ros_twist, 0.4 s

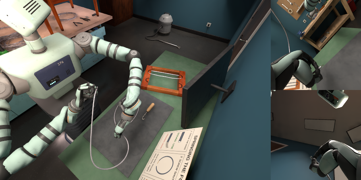R 381 22 416, 69 71 18, -27 1 96, 0, tips 15 31 92, 16 42 92, 5 38 53. L 510 -9 147, 6 -11 -99, -5 99 -11, 0, tips 15 -31 90, 16 -42 91, 6 -38 53. Base. Camera 725 -188 834, -37 54 -76, 82 57 1

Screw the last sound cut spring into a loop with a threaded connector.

right_twist: {linear: {x: -0.009, y: 0.013, z: -0.032}, angular: {x: -0.23, y: 0.03, z: 0.15}}
right_gripper: {position: 0.000}
right_thumb: {thumb_x: 0.000, thumb_y: 0.000, thumb_z: 0.000}
right_index: {index_x: 0.000, index_y: 0.000, index_z: 0.000}
right_middle: {middle_x: 0.000, middle_y: 0.000, middle_z: 0.000}
left_twist: {linear: {x: 0.028, y: 0.012, z: 0.006}, angular: {x: -0.19, y: -0.50, z: -0.01}}
left_gripper: {position: 0.000}
left_thumb: {thumb_x: 0.000, thumb_y: 0.000, thumb_z: 0.000}
left_index: {index_x: 0.000, index_y: 0.000, index_z: 0.000}
left_middle: {middle_x: 0.000, middle_y: 0.000, middle_z: 0.000}
cmd_vel: {linear: {x: 0.000, y: 0.000}, angular: {z: 0.000}}
